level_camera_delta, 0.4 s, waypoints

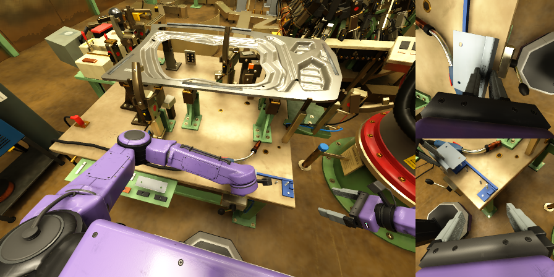R 424 571 157, -42 76 49, 75 0 66, 94. L 124 636 250, 12 94 31, -23 33 -92, 23. Base. Head 14 53. Camera 706, 0 80 60, 100 0 0

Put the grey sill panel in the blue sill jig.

R500500500501500500500 L606509472502498499477
